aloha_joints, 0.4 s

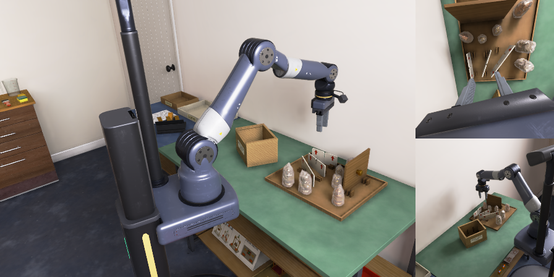R joints -5 49 57 0 74 68, 628 48 219, 0 0 -100, -89 -46 0, 46. Torso joints 562. Base. Camera -238 -882 782, 33 84 -43, 91 -40 -9
[-0.084, 0.848, 1.001, -0.004, 1.290, 1.184, 0.41, 0.562, 0.000, 0.000, 0.000]

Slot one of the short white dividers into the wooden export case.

[-0.124, 1.060, 0.818, 0.001, 1.259, 1.382, 0.24, 0.562, 0.000, 0.000, 0.000]
